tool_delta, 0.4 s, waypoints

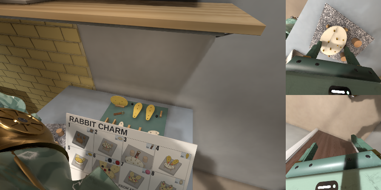R 556 549 -398, 0 100 0, -34 0 94, 110. L -438 526 295, 0 100 0, -28 0 96, 73. Base. Head 40 41. Camera 604, 0 66 75, 100 0 0

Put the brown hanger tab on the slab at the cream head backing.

R500501500500500500500 L415549488500499553496 B500500500 E499500
